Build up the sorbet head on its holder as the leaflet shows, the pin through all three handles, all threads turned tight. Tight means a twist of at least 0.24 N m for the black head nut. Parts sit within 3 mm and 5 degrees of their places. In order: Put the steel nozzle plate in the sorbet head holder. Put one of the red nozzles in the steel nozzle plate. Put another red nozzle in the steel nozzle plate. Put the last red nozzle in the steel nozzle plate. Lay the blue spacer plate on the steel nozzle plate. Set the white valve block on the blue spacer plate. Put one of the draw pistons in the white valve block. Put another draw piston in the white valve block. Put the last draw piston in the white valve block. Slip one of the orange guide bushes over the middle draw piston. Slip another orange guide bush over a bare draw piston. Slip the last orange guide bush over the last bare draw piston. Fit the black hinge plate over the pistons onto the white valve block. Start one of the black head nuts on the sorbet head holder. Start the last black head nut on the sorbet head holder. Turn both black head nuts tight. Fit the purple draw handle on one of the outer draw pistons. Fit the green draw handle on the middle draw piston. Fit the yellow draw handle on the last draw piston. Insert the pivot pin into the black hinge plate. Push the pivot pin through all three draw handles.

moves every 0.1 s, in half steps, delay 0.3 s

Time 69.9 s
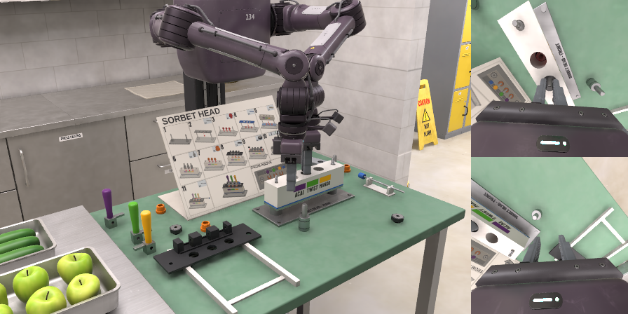C521 R532614500500600500483500401036e467519525 L548623544500600500509500400013e584521601

L501500504
hold
hold
L499488503
L499468503
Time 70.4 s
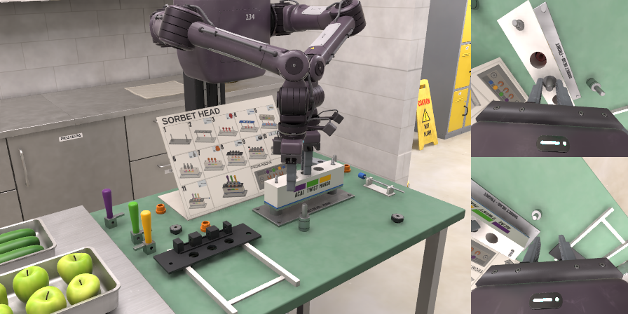C521 R532614500500600500483500401036e467519525 L548623544500600500509500400026e583521601

R505504509 L506452511500496500500e507470508
R516516516 L516444529500490500500
R529526524 L529460550500480500510
R540534531 L543492568500472500500
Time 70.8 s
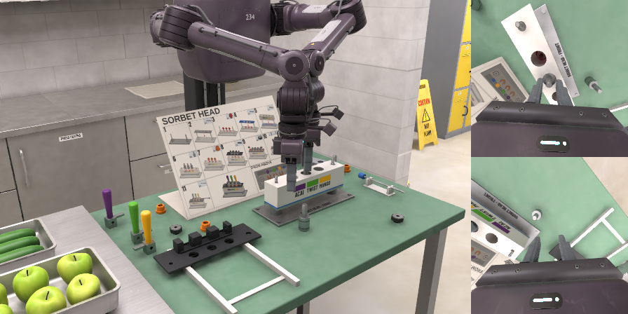C521 R533614500500600500483500401036e467519525 L548618544500600500509500400026e584519601

R538534532 L551516580500466500500
R529528524 L553522584500464500500
R515516514 L550520583501466502500e553512567
R502506508 L548520581501466502500e545508567
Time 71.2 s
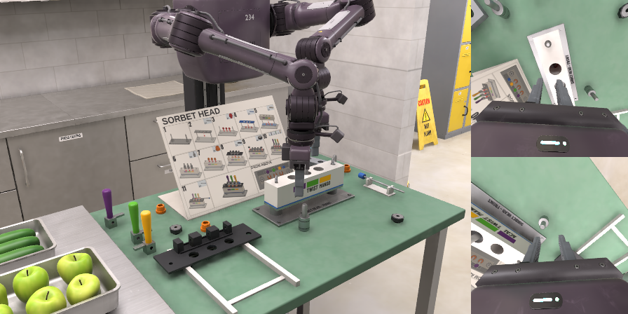C521 R539621505500600500483500401036e473523526 L555613555501600500526500403033e593515610

L546520582502464499500
L548520581502464499500
L549518579500466500500
L546520577500468500500
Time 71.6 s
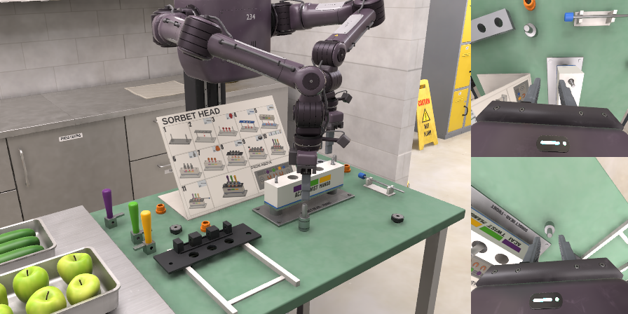C521 R543624507500600500483500401036e477526528 L565617571500600500548500413036e605517626

L538516563500474500500
L526510546500480500500
L516506529502488499500
L504502511
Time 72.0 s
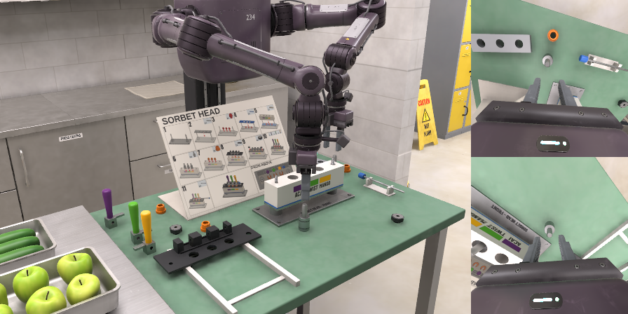C521 R543624507500600500483500401036e477526528 L576622589500600500570500428036e613521645

hold
hold
hold
hold
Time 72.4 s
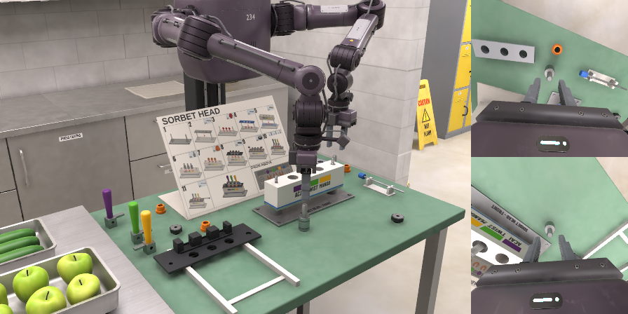C521 R543624508500600500483500401036e477526528 L580624596500600500577500436036e615522653

hold
L496498501
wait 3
R496516501
R496534501
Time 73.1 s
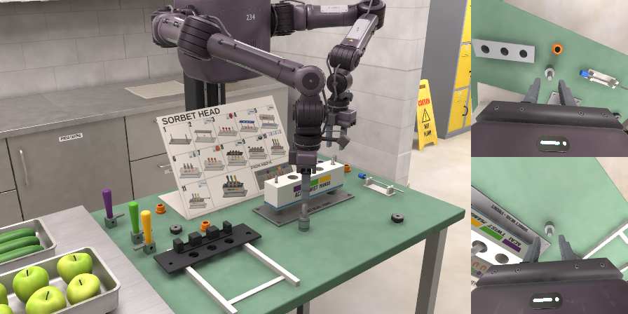C521 R543624507500600500483500401036e477526528 L580624596500600500577500436036e615522652

R497542503
R497538503
R496530501
R496520501500500500464
